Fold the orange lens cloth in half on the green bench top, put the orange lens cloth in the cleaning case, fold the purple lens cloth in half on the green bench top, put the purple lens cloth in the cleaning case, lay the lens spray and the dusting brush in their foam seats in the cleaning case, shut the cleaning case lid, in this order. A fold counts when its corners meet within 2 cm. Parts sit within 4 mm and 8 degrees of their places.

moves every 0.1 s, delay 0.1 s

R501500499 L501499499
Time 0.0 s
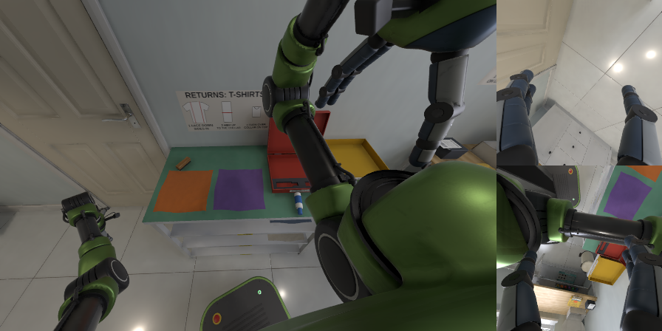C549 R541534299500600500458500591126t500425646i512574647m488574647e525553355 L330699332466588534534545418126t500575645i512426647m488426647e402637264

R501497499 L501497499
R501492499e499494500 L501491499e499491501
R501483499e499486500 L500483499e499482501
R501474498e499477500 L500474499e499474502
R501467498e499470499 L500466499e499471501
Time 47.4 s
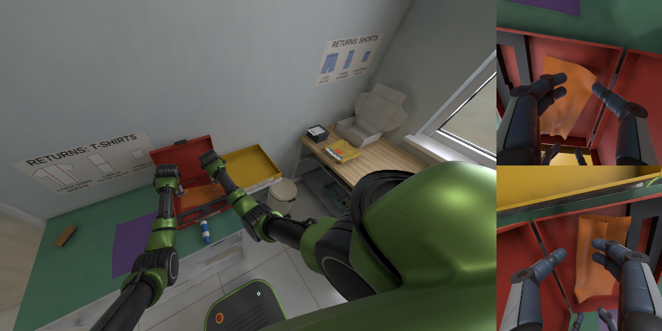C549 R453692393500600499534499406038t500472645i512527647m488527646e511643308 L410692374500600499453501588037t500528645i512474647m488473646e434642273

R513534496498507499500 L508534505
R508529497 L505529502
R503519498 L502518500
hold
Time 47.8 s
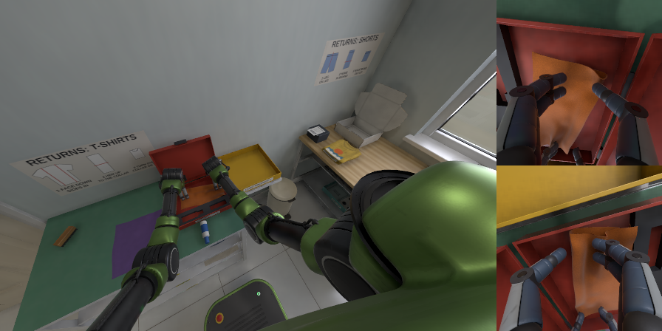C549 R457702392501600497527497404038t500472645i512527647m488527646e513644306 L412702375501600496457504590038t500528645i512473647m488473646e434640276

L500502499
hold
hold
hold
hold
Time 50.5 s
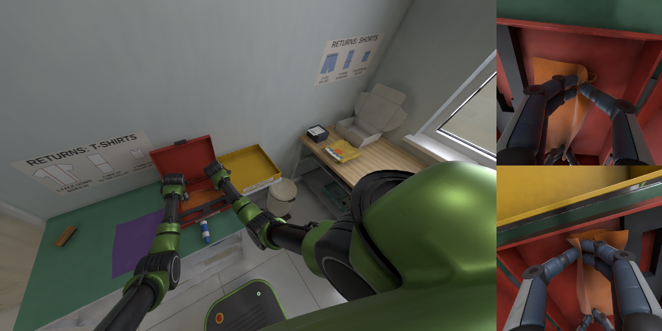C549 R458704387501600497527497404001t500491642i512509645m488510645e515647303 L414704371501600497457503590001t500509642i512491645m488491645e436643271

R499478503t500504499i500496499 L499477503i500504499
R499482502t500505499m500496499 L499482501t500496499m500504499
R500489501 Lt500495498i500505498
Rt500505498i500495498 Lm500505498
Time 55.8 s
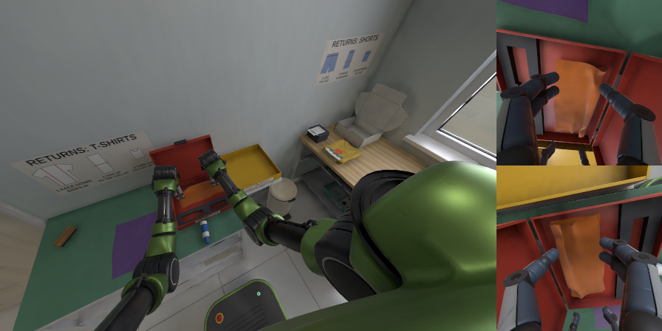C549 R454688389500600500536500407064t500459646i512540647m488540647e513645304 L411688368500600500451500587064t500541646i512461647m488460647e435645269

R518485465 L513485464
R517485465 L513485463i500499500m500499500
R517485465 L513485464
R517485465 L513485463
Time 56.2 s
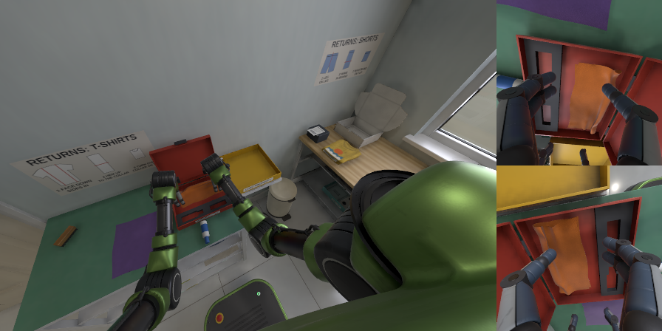C549 R459683379499600501536501407069t500456646i512542647m488542647e518651297 L414683358500600500451500587069t500544646i512458647m488458647e437650260

R517485465 L513485464500501500500
R515487469 L512487468
R513489474 L510489474
R508493483 L506493483499500500500
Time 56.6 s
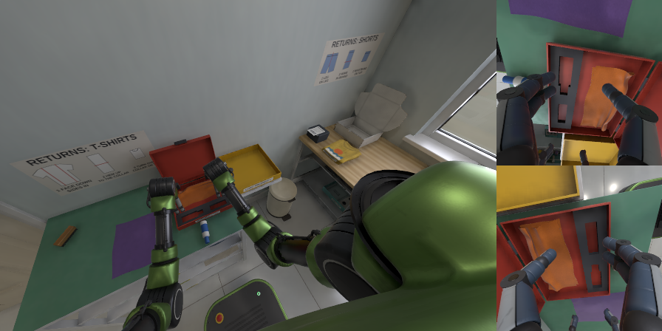C549 R464679368499600501536501407069t500456646i512543647m488542647e523655290 L418679347500600501452499588069t500544646i512457647m488457647e439654251

L503496491
L501498496
hold
hold
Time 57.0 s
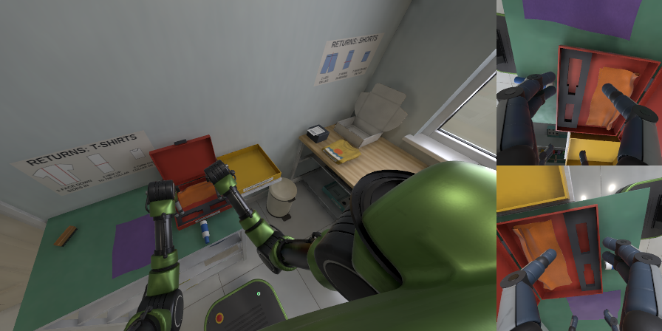C549 R466677364500600500536500407069t500456646i512543647m488542647e524656287 L419677343500600500452500588069t500544646i512457647m488457647e440656249

hold
B500503500
B498510499
R500499499 B497521499
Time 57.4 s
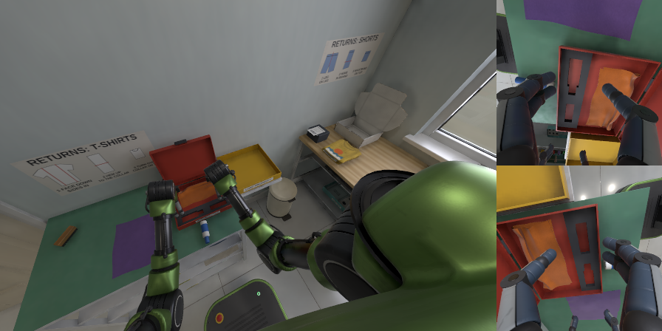C549 R465677364500600500536500407069t500456646i512543647m488542647e524656287 L419677342500600500452500588069t500544646i512457647m488457647e440655249

B495533498
B494544498
B492553497
B491560497
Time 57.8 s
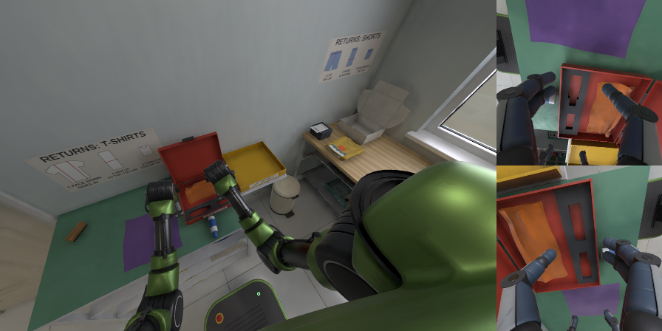C549 R465677364500600500536500407069t500456646i512543647m488542647e525656288 L419677342500600500452500588069t500544646i512457647m488457647e441656249

B490565496
B490568496
B490570496
B490569497
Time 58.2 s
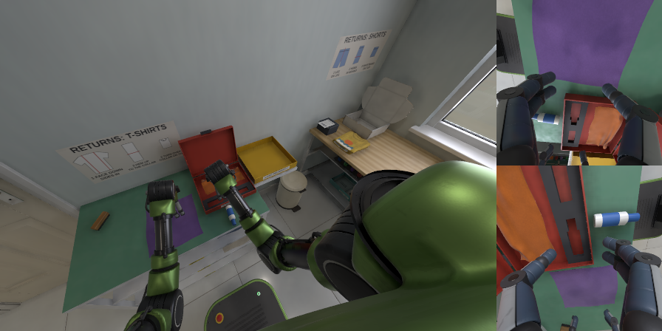C549 R466677364500600500536500407069t500456646i512543647m488542647e527656289 L419677343500600500452500588069t500544646i512457647m488457647e443655251

B491565497
B491560497
B492553497
B493544498
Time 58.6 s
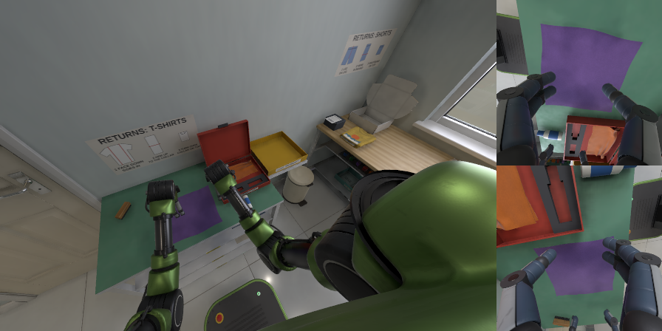C549 R466677364500600500536500407069t500456646i512543647m488542647e528656290 L420677343500600500452500588069t500544646i512457647m488457647e443655251

B495533498
B497522499
B499511499
hold
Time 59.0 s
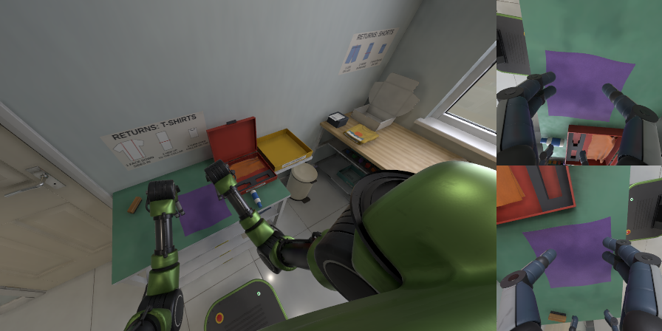C548 R467677365500600500536500407069t500456646i512543647m488542647e526656289 L420677343500600500452500588069t500544646i512457647m488457647e442655250

hold
hold
hold
hold
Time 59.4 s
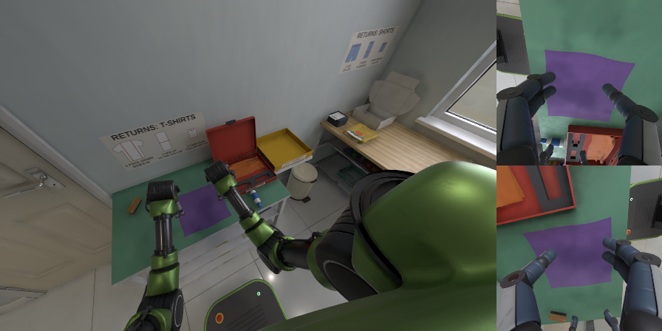C549 R466677364500600500536500407069t500456646i512543647m488542647e524656287 L419677342500600500452500588069t500544646i512457647m488457647e439655248

hold
hold
hold
R501507499 L501506499
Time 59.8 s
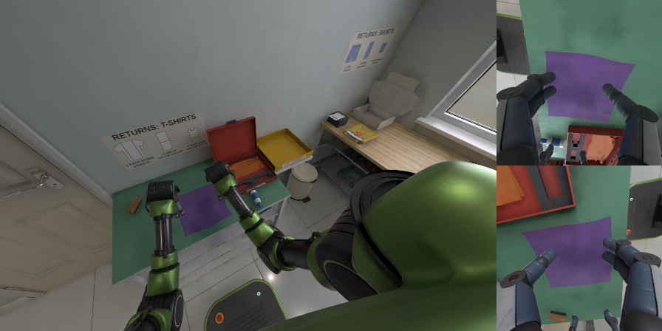C549 R466677364500600500536500407069t500456646i512543647m488542647e524656288 L420677343500600500452500588069t500544646i512457647m488457647e440655249

R500515499 L501515499
R499528499 L501528499500499500500
R498538500500499500500 L501539499
R498548500 L501548499
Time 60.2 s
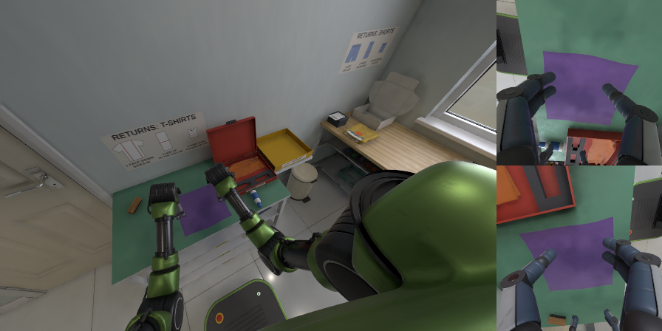C549 R466682364500600500536500407069t500456646i512543647m488542647e525656287 L420682343500600500451500587069t500544646i512457647m488457647e440656248

R498553500 L501553499500499500500
R498549500501499500500 L502549499
R499542499 L501542499501499500500
R500533499 L501533498
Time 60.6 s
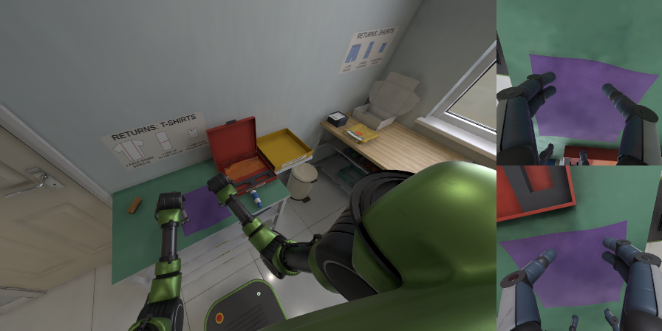C549 R465698365500600500537500407069t500456646i512543647m488542647e527657284 L420698343500600499450501587069t500544646i512457647m488457647e441657244

R500525499 L500524499
R500515499 L500515499
hold
hold
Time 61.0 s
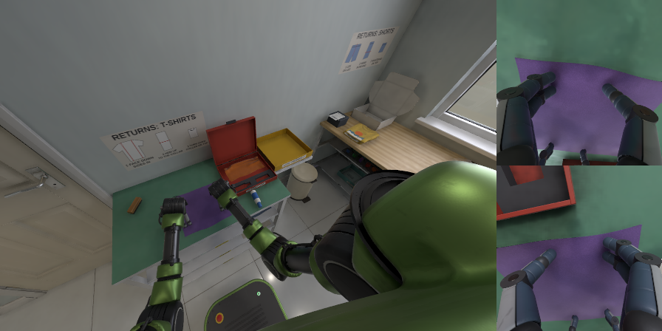C549 R465706365500600500537500407069t500456646i512543647m488542647e528658283 L420706343500600500450500587069t500544646i512457647m488457647e441658242

hold
R500502499 L501502499t500498500i500503500m500503500
R499502499t500505500i500496500m500496500 L502502500t500496500
Rt500509499i500493500m500493500 Lt500491499i500507500m500507500
Rt500512498i500490499m500490499 Lt500488498i500510499m500510499
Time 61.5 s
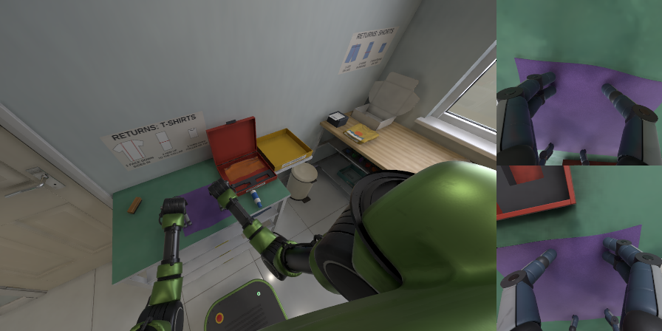C549 R464706365501600500538500407067t500458646i512542647m488542647e528657284 L420706343500600500450500587067t500542646i512458646m488458646e441658243

Rt500511498i500489499m500490499 Lt500488498i500510499m500510499
Rt500509499i500488499m500489499 Lt500490499i500511499m500512499
Rt500508499i500487499m500491499 Lt500492499i500511499m500512499
Rt500507499i500486499m500492499 Lt500494499i500511499m500512499
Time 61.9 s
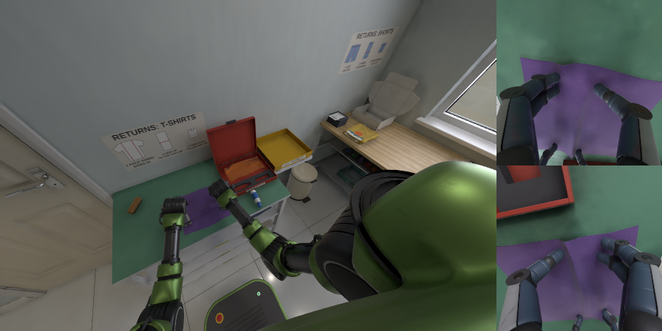C548 R464706365501600500538500407048t500471644i512538646m488532646e527657284 L420706343500600500450500587047t500529644i512465646m488464646e441658243

Rt500506499i500486499m500493499 L499501500t500494499i500510499m500511499
Rt500505500i500486499m500494500 Lt500494499i500508499m500510499
Rt500504500i500487499m500495500 Lt500495500i500507500m500509500
Rt500504500i500488499m500495500 Lt500495500i500506500m500509500
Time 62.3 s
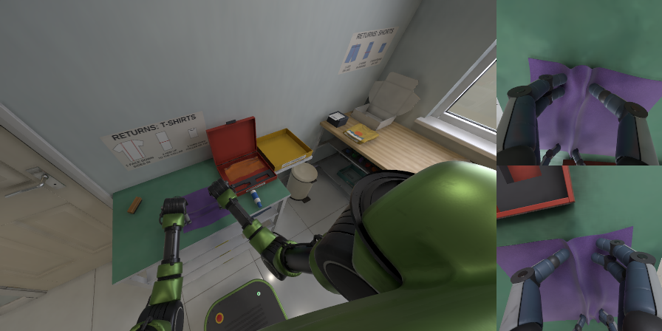C549 R464706365500600500537500407033t500478643i512531646m488524645e527657284 L420706343500600500450500587031t500522643i512475645m488472645e441658243

R501501500t500505500i500488499m500495500 Lt500496500i500505500m500509499
Ri500489499m500495500 Lt500496499i500506499m500510498
Rt500504500i500489499m500496500 Lt500496499i500506499m500509498
Rt500504499i500490499m500496499 Lm500507499
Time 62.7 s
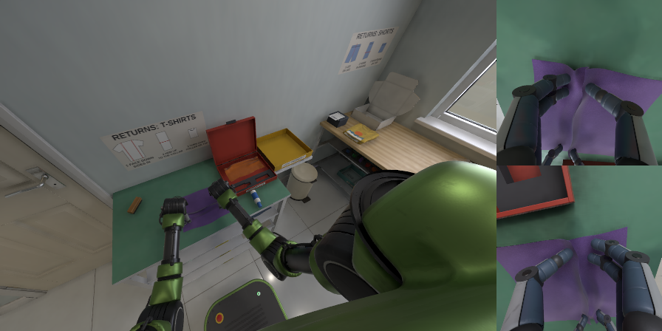C549 R464706365500600500537500407022t500482643i512525645m488518645e527658284 L420706343500600500450500587020t500517642i512479645m488480645e441658243

Rt500504499i500491499m500496499 Lt500497500
Rt500504499i500491499m500496500 Lt500497500i500505499m500503500
Ri500491499m500497500 Lt500497500i500506499m500503500
R501501501t500503500m500497500 Lt500497500m500503500
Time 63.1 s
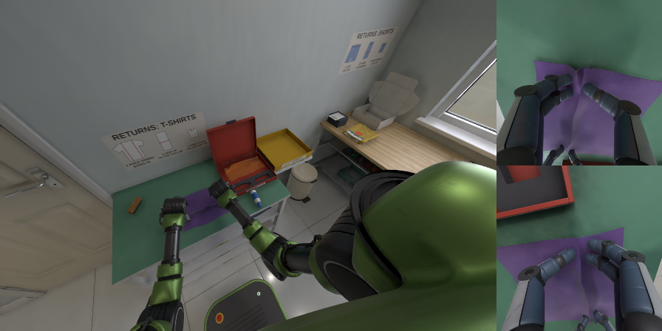C549 R464706365500600500537500407014t500487642i512520645m488514644e528658284 L420706343500600500450500587013t500514642i512482645m488485644e441658243

Rt500503500i500491499m500497500 Lt500497500i500506500m500503500
Ri500491498 Lt500497500m500503500
Rt500503499i500491498m500497499 Lt500497499i500506499
Rt500504499i500491498m500497499 Lt500496499i500506499m500503500
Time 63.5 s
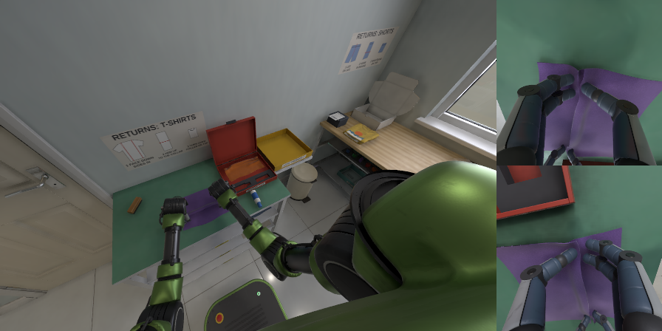C549 R464706365500600500537500407009t500489643i512517646m488512645e528658284 L420706343500600500450500587008t500511642i512485645m488488644e441658243

Li500507499
Rm500498500 L499501499m500502500
Ri500492498m500498500 Lt500498500m500502500
Rt500503499 Lt500498500i500506499m500502500
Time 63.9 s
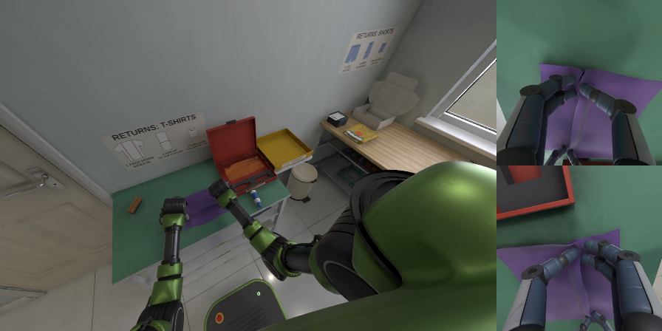C549 R464706365500600500537500407006t500490642i512516646m488510644e528658284 L420706343500600500450500587002t500508642i512487645m488491644e441658243

Ri500492498 Lt500497500m500502500
Rm500498500 Li500507498m500503499
R501501500t500503499 L499500499t500497499
R501495499 L500495499t500497499i500507498m500504499
R501488498t500503499i500492498 L501488498i500507498
R501481496t500503499i500493498 L502481497t500496499
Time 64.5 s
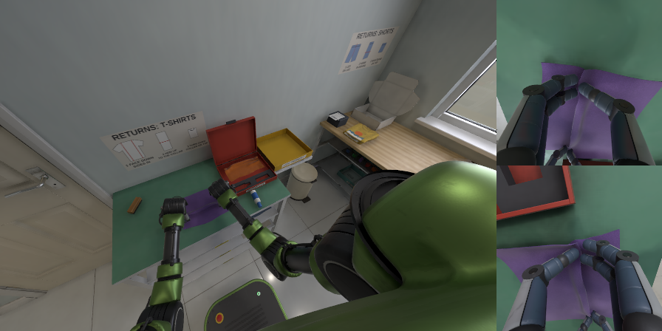C549 R464706365500600500537500407000t500492642i512511645m488507644e528658283 L420706343500600500450500587000t500507642i512491645m488492644e441658242

R502478495t500503500m500498500 L503478496i500504499m500503499
R502483496i500497500 L503483496t500496499m500503499
Rt500502500 Li500504499m500504499
Rt500497504i500501503m500500502
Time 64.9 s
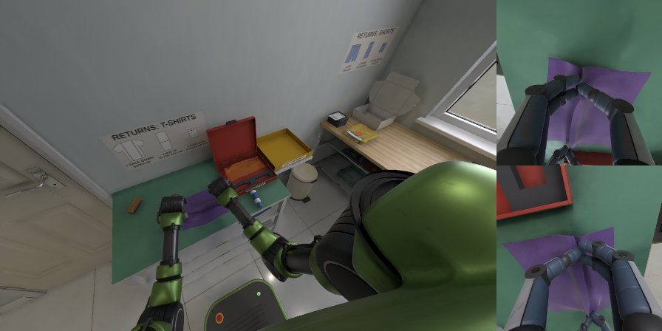C549 R465700363500600501537501407000t500495642i512507644m488506644e528658283 L421700342500600500450500587000t500506643i512493645m488492645e441658242

Ri500501503
Rt500498503i500499502m500499502 Lt500495498
Rt500502501i500496501m500497501
Rt500504499i500497499m500498500 Lm500504498
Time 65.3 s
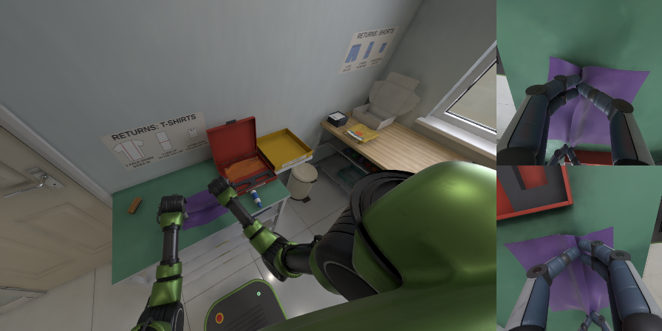C549 R465700363500600500537500407000t500492645i512507647m488506646e528658283 L421700342500600500450500587000t500506643i512493645m488493645e441658242

R500499499t500508496i500494497m500494497 L500499499
Rt500511495i500492496m500492496 L499500499i500504498
Rt500509496
Rt500502500i500499500m500498500
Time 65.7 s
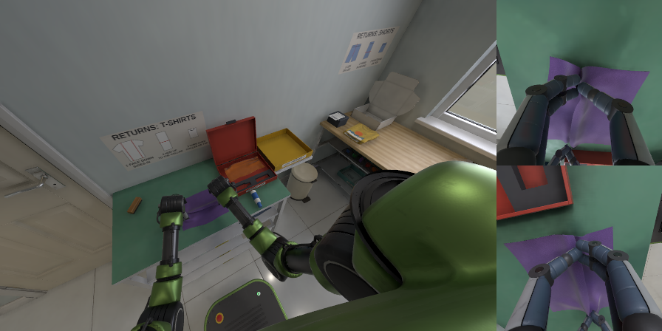C549 R465700363500600500537500407000t500496644i512504646m488504646e528658283 L421700342500600500450500587000t500506643i512493645m488493645e441658242

Rt500501500m500499500 L500499499
Rt500501500 Li500504499
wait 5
Lm500505499
hold
hold
Li500505498m500505498
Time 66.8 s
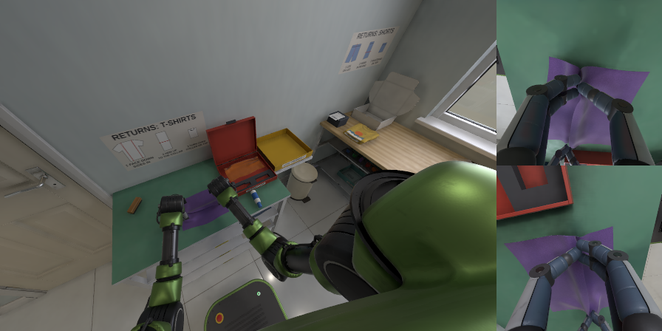C549 R465700363500600500537500407000t500495645i512504646m488504646e528658283 L420700342500600500450500587000t500506643i512493645m488493645e441658242

Lt500494498
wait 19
Rt500500499i500500499m500499500
Rt500492501i500508501m500508501
Rt500480501i500518501m500517501
Rt500477501i500523501m500522500
Rt500482500m500519500
hold
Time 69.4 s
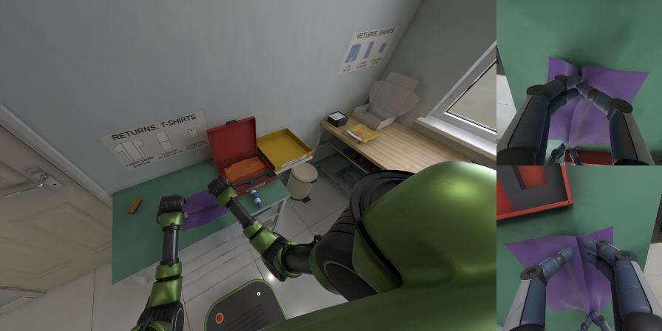C549 R465700363500600500537500407021t500480646i512518647m488517647e528658283 L420700342500600500450500587000t500506643i512493645m488493645e441658242

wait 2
Rt500499500
hold
R499502499
R496508501
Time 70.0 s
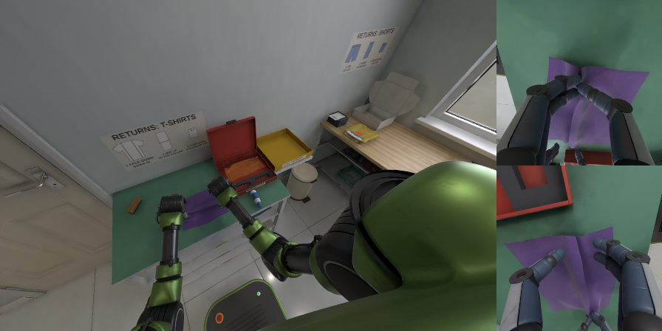C549 R465700363500600500537500407041t500470646i512528647m488529647e528658283 L420700342500600500450500587000t500506643i512493645m488493645e441658242

R495515502
R495519502
R498519500
R499513499
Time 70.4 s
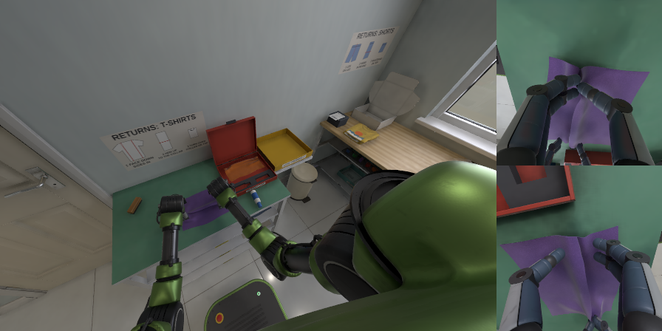C549 R464703364500600500537500407042t500470646i512528647m488529647e527657283 L420700342500600500450500587000t500506643i512493645m488493645e441658242

hold
Rt500503500i500498500m500497500
Rt500504499i500497499m500497499
Rt500508498i500494499m500494499
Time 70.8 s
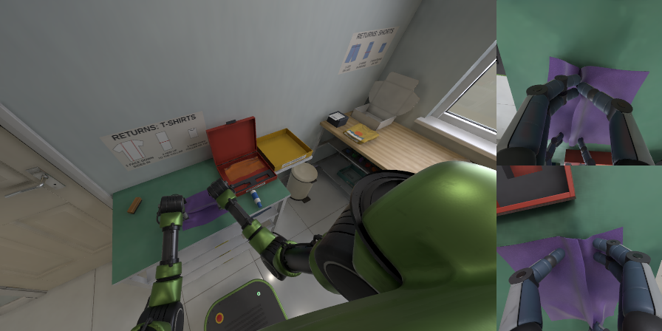C549 R463706364500600500537500407041t500470646i512528647m488528647e527657284 L420700342500600500450500587000t500506643i512493645m488493645e441658242

Rt500510497i500491498m500491498
hold
Rt500506499i500491499m500491499
Rt500505499i500491499m500494499
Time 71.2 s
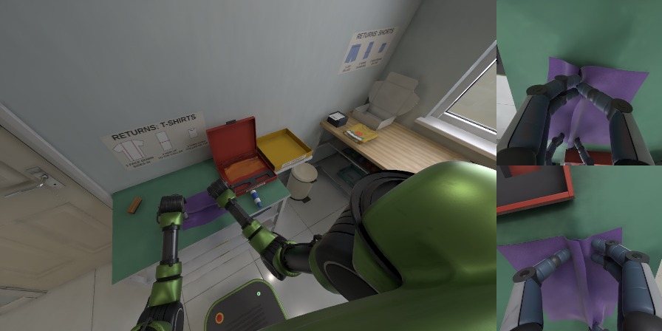C549 R463706364500600500537500407027t500480643i512525646m488523645e527657284 L420700342500600500450500587000t500506643i512493645m488493645e441658242

Ri500490499m500495500
Rt500504499m500496499
Ri500491499m500496500
Rt500503500i500491499
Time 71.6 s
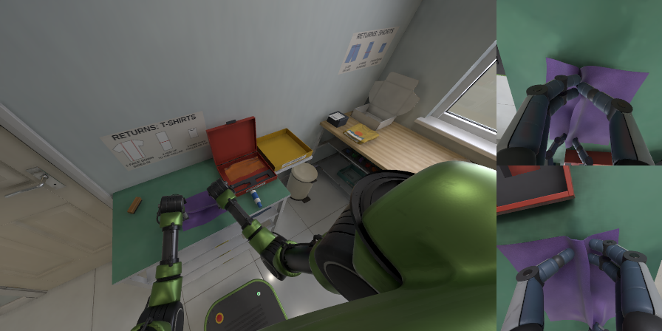C549 R463706364500600500537500407018t500485642i512521645m488517645e527657284 L420700342500600500450500587000t500506643i512493645m488493645e441658242

Rt500503500m500496500
Rt500503500i500493499
Rt500503500i500495499m500494499
R501501500500500500500t500503500i500496499m500494499
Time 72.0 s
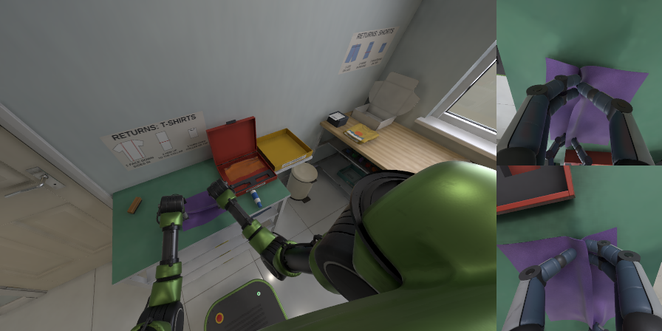C549 R463706364500600500537500407010t500488642i512514645m488516645e527657284 L420700342500600500450500587000t500506643i512493645m488493645e441658242

hold
Rt500503499i500496499m500494499
Rt500503499
Ri500495499
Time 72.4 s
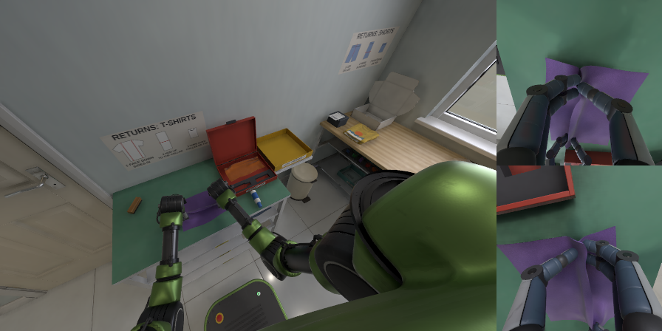C549 R463706364500600500537500407006t500490642i512512644m488512644e527657284 L420700342500600500450500587000t500506643i512493645m488493645e441658242

Rt500503499
Rm500497499
Rt500504499i500495499m500497499
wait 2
R501496500m500497499
R501489500i500494499
R501482500m500496499
R500478499t500503499
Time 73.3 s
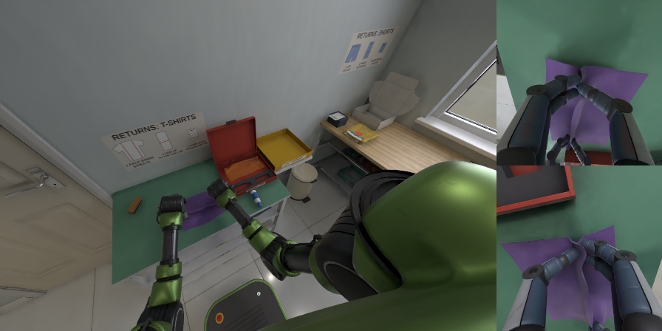C549 R463705364500600500537500407001t500491642i512510645m488510644e527657284 L420700342500600500450500587000t500506643i512493645m488493645e441658242

R500482499t500504499i500496499
R500489498m500497500
hold
Rm500496499
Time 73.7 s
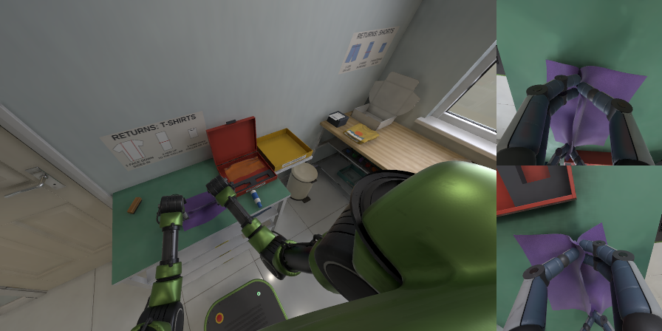C549 R463700364500600500537500407000t500492643i512509645m488509645e527657284 L420699342500600500450500587000t500506643i512493645m488493645e441658242

Rt500505498i500496498
Rm500495498
R501499499
R502493498 L501493498
R503484497i500495499 L502484497
R504470494 L503469495
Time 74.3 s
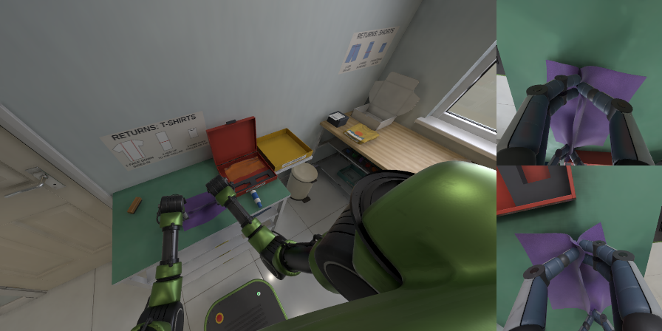C549 R463699364500600500537500407000t500492643i512509645m488508645e527657284 L420699342500600500450500587000t500506643i512493645m488493645e441658242

R506457490 L505457492
R511450479i500495498 L510450483m500505498
R517449467 L516450471
R524458454 L523458457
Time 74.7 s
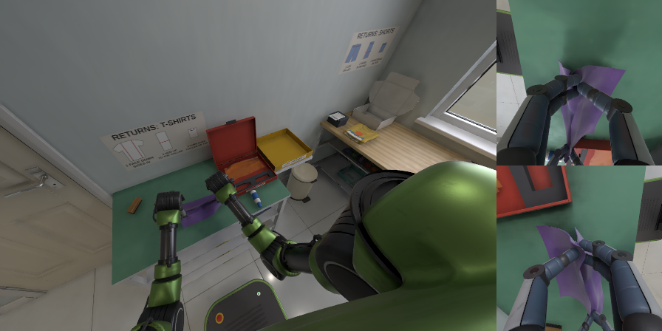C549 R465688361500600500537500407000t500492643i512508646m488508645e527657283 L422688339500600501450500587000t500506643i512493645m488493645e442658242

R529468444 L528469445
R532478438 L531478438
R532483436 L533483436
R530494440 L530494440
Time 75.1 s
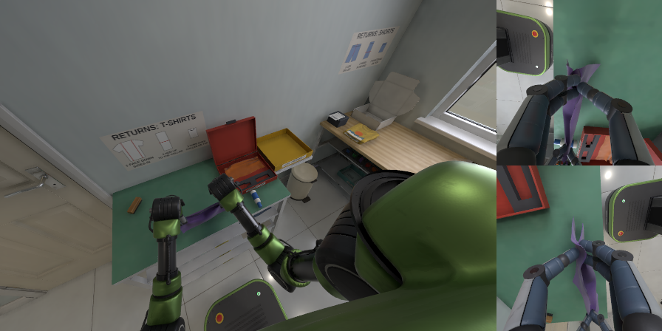C549 R473677346500600501537501407000t500492643i512508645m488508645e534660274 L429677325500600501450499587000t500506643i512493645m488493645e444660232

R527507448 L526507447
R519524463 L518524463
R511537480 L510537479
R499540501498500499500 L499540502498500499500
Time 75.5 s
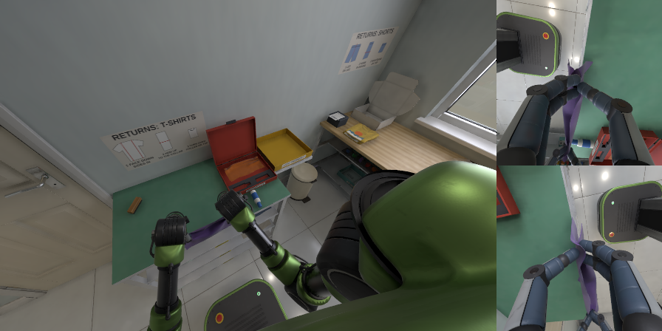C549 R481677329500600501537501407000t500492643i512508645m488508645e546661263 L437677308500600501450499587000t500506643i512493645m488493645e444661216

R490536520496500498500 L490536520496500498500
R481527536494500498500 L482527537494500497500
R476519547493500497500 L477519547493500496500
R474516553492500496500 L473516552492500496500
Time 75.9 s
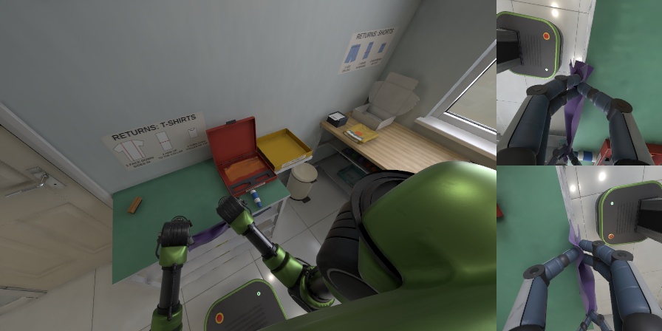C548 R479689332502600497537497407000t500492643i512508645m488508645e546661264 L436689311501600497450503587000t500506643i512493645m488493645e444661217

R473515555492500496500 L472515554492500496500
R472517555492500496500 L471517555492500496500
R472518555492500496500 L472518555493500496500
R473518554493500496500 L472518554493500496500
